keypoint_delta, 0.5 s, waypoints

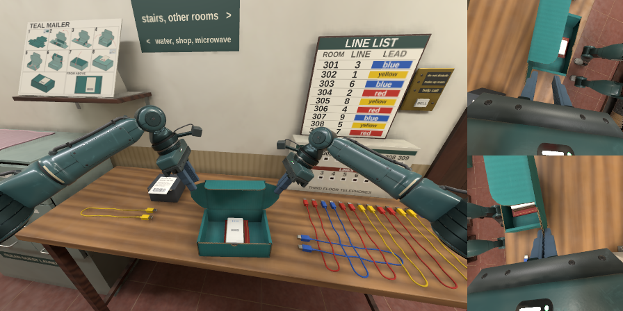R 148 354 447, -49 87 3, 1 -3 100, 2. L -120 297 408, 39 92 4, 0 4 -100, 30. Base. Head 0 27. Camera 1334, 0 45 89, 100 0 0

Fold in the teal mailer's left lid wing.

R500500500500500505500501496 L448521542524485492524489492 B500500500
